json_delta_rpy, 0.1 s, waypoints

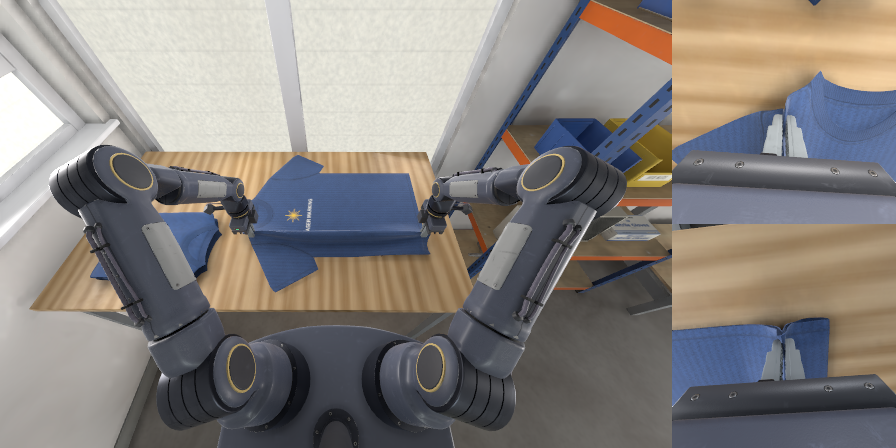R 507 -315 52, 0 0 -100, -100 1 0, 4. L 507 303 52, 0 0 -100, 100 0 0, 4. Base. Head 0 54. Camera 46 0 754, 58 0 -81, 0 -100 0

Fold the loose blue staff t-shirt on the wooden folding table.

{"right": {"position": {"x": 7.3, "y": -0.8, "z": 16.5}, "rotation": {"roll": -0.2, "pitch": -0.1, "yaw": 0.6}, "grip": 0.01}, "left": {"position": {"x": 7.5, "y": 0.8, "z": 16.8}, "rotation": {"roll": 0.3, "pitch": -0.3, "yaw": 0.0}, "grip": 0.01}, "base": {"forward": -0.3, "left": 0.1, "turn_left": 0.0}, "head": {"pan": -0.8, "tilt": -0.5}}
